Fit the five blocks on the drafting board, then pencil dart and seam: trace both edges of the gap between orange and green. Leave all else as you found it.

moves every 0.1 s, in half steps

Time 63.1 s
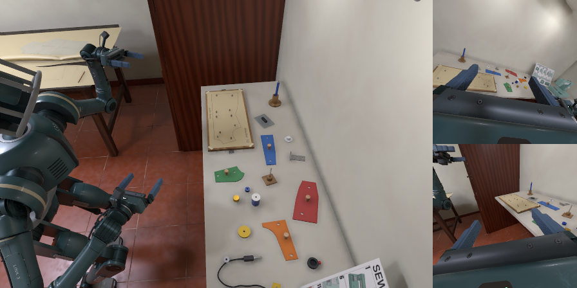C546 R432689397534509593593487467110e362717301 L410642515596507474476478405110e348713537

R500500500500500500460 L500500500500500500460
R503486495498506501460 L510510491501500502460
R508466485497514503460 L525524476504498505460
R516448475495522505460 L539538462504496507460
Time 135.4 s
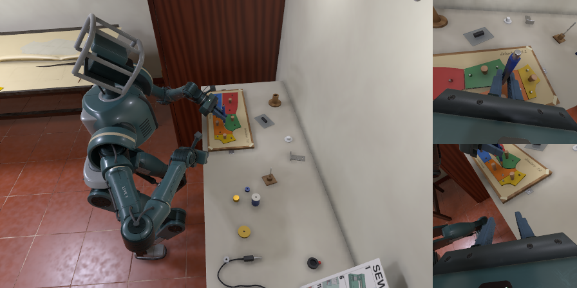C546 R476716449524567571595500468044e439675339 L502723511575561473465501406012e417730571

L505502482
L508502483
L508502485
L508502485
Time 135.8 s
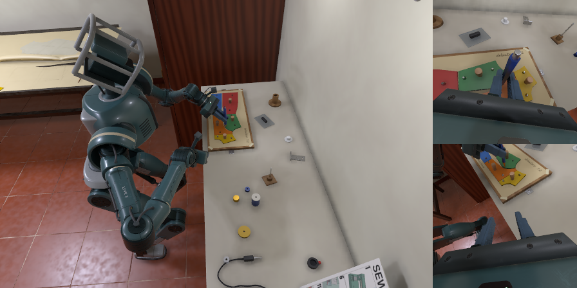C546 R476716449524567571595500468044e439675339 L503723508574561473465501406012e420731568

L510502485
L513502486
L513502488
L513502488
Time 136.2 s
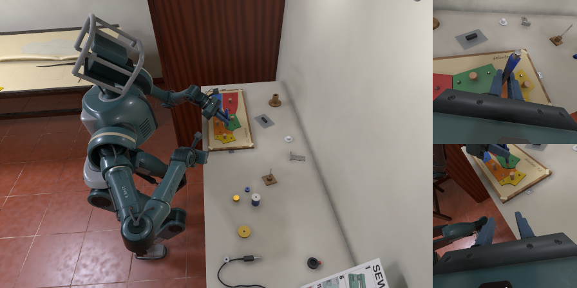C546 R476716449524567571595500468044e439675339 L506723504575561473465501406012e423732565

L513502488
L514502490
L516502491
L516502491
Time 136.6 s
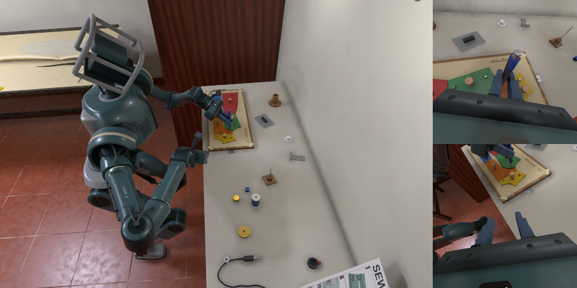C546 R476716449524567571595500468044e439675339 L509723502574561473465501406012e426732562

L517502493
L515502494
L513502494
L509504495
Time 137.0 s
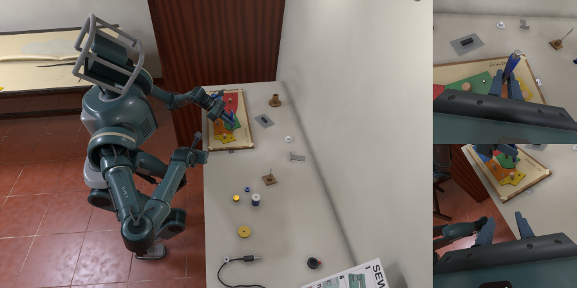C546 R476716449524567571595500468044e439675339 L512723501575561473466501406012e429732561

L503504495
L497504497
L491504498
L488504501
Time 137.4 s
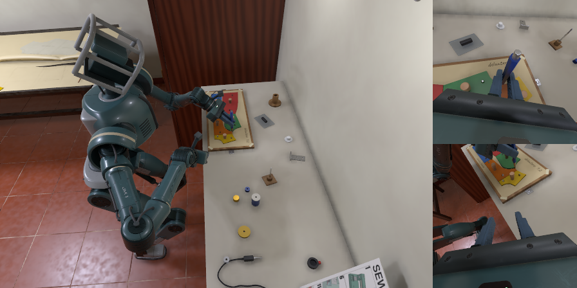C546 R476716449524567571595500468044e439675339 L511723500575560473466501406012e428732560

L485504506
L483504507
L484504509
L484504509
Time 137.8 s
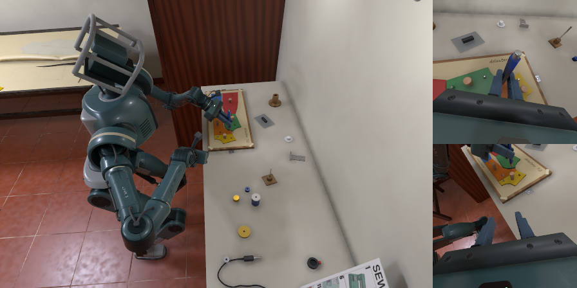C546 R476716449524567571595500468044e439675339 L508723502575560473465501406012e426733562

L484504511
L484504511
L485504513
L487504514
